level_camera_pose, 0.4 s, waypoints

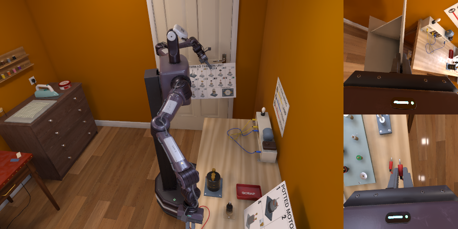R -23 1004 525, -8 95 -30, -96 0 26, 10. L 258 792 1839, 49 74 -47, -8 -50 -86, 3. Base. Camera 1095, -6 56 83, 99 11 0
R494751381492595470404500526010 L565698710549574453492450414003 B500500500

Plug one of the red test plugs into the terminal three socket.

R496737381509594468404501473000 L565698710549573453492450414000
